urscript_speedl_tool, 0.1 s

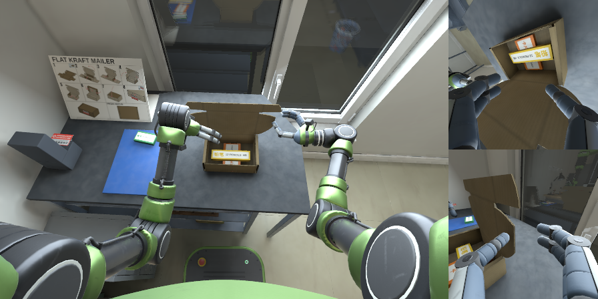R 226 683 531, -69 11 72, 70 -13 70, 46, tips 0 -32 146, 12 31 147, -12 31 147. L -59 691 452, 60 78 15, -74 48 48, 74, tips 0 46 146, 12 -45 147, -12 -45 146. Base. Head 0 60. Camera 1699, 0 87 50, 100 0 0

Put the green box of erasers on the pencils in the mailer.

speedl(in_tool([0.000, 0.000, 0.000, 0.00, 0.00, 0.00]), a=5) # right
rq_move(163) # right
set_thumb([0.000, 0.000, 0.000]) # right
set_index([0.000, 0.000, 0.000]) # right
set_middle([0.000, 0.000, 0.000]) # right
speedl(in_tool([-0.013, 0.034, -0.068, 0.07, -0.51, -0.95]), a=5) # left
rq_move(105) # left
set_thumb([0.000, 0.000, 0.000]) # left
set_index([0.000, 0.000, 0.000]) # left
set_middle([0.000, 0.000, 0.000]) # left
set_base([0.000, 0.000, 0.00])
set_head([0.00, 0.00])
